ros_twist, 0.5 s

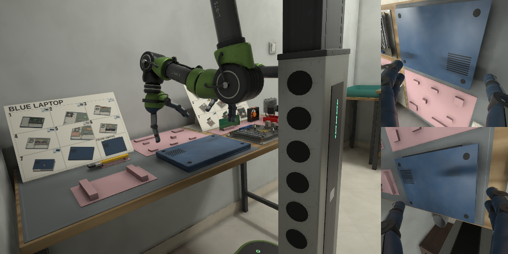R 281 -70 136, 8 46 -88, -17 -87 -47, 126, tips 0 -75 146, 12 74 146, -12 74 146. L 326 179 136, -9 -46 -88, 17 87 -47, 126, tips 0 75 146, 12 -74 146, -12 -74 146. Base. Camera -351 770 343, 68 -69 -24, -73 -68 -9

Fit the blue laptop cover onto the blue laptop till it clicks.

right_twist: {linear: {x: 0.002, y: 0.000, z: 0.001}, angular: {x: 0.00, y: 0.00, z: 0.00}}
right_gripper: {position: 0.126}
right_thumb: {thumb_x: 0.000, thumb_y: 0.000, thumb_z: 0.000}
right_index: {index_x: 0.000, index_y: 0.000, index_z: 0.000}
right_middle: {middle_x: 0.000, middle_y: 0.000, middle_z: 0.000}
left_twist: {linear: {x: 0.000, y: 0.000, z: 0.000}, angular: {x: 0.00, y: 0.00, z: 0.00}}
left_gripper: {position: 0.126}
left_thumb: {thumb_x: 0.000, thumb_y: 0.000, thumb_z: 0.000}
left_index: {index_x: 0.000, index_y: 0.000, index_z: 0.000}
left_middle: {middle_x: 0.000, middle_y: 0.000, middle_z: 0.000}
cmd_vel: {linear: {x: 0.000, y: 0.000}, angular: {z: 0.000}}
